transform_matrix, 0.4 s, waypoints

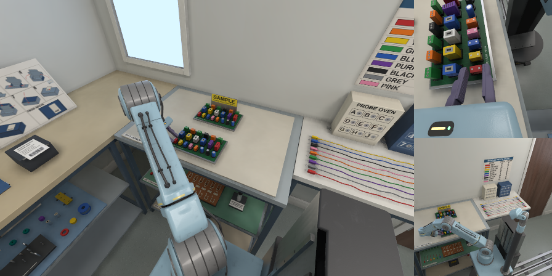R 399 -360 47, -84 -1 -55, -1 100 0, 27. Base. Head -63 43. Camera -22 111 625, 33 -65 -68, -89 -45 0
matrix: -0.550 -0.013 -0.835 0.399 -0.006 1.000 -0.011 -0.360 0.835 -0.001 -0.550 0.047; gripper: 0.027
base: 0.000 0.000 0.000
head: -1.099 0.751

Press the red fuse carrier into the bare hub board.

matrix: -0.544 -0.014 -0.839 0.385 -0.003 1.000 -0.015 -0.353 0.839 -0.006 -0.544 0.103; gripper: 0.067
